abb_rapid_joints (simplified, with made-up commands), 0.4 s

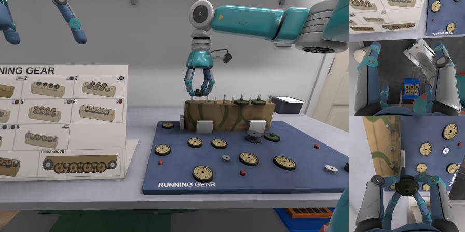R joints 46 77 -33 97 -94 100 115, 447 -453 980, 0 1 -100, -5 100 1, 43, tips 0 -28 123, 28 0 123, 0 29 123, -28 0 123. L joints 110 19 -71 75 -73 97 -10, 416 -52 1112, 0 0 -100, 0 -100 0, 126, tips 0 73 123, 73 0 123, 0 -73 123, -73 0 123. Torso joints 445. Base. Head -43 21. Camera 145 -63 1077, 68 -64 -36, -68 -73 0
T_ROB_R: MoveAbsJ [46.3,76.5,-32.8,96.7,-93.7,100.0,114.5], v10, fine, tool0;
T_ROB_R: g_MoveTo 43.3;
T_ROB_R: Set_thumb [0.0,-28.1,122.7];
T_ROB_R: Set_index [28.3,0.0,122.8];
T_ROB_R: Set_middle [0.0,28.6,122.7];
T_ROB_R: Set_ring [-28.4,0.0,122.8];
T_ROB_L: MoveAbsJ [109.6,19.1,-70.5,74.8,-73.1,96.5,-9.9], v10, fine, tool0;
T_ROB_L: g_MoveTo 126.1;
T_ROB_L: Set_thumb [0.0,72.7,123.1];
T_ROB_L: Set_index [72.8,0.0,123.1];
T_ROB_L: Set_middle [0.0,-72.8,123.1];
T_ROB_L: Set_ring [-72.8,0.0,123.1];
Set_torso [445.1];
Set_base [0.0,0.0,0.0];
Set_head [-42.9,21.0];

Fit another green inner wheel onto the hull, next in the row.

T_ROB_R: MoveAbsJ [37.2,88.9,-28.6,94.9,-86.9,95.1,103.2], v300, fine, tool0;
T_ROB_R: g_MoveTo 28.4;
T_ROB_R: Set_thumb [0.0,-19.0,119.4];
T_ROB_R: Set_index [13.6,0.0,117.5];
T_ROB_R: Set_middle [0.0,14.8,117.6];
T_ROB_R: Set_ring [-13.7,0.0,117.5];
Set_base [-0.1,0.0,0.0];
